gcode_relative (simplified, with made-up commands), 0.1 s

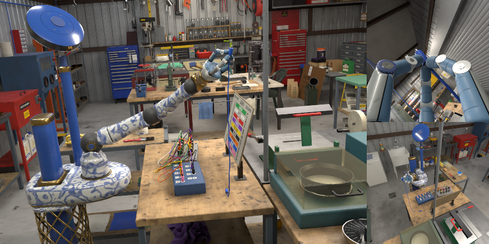R 710 -346 1554, 54 -66 52, 34 -40 -85, 7, tips 0 -18 147, 8 1 143, -9 1 143. Base. Camera 471 -1662 1685, 3 96 -27, 100 -6 -7

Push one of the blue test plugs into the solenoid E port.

G91 G1 X0.0 Y0.0 Z0.8 A0.0 B0.0 C0.0 S7.3
